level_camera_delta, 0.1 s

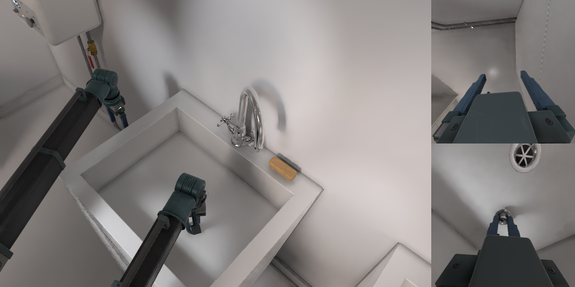R -52 1002 437, -1 100 0, 99 1 12, 19. L -355 1003 852, 0 100 0, 73 0 -69, 80. Camera 1048, 2 79 61, 100 -2 0

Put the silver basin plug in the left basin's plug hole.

R504500536501500500481 L500500500500500500500
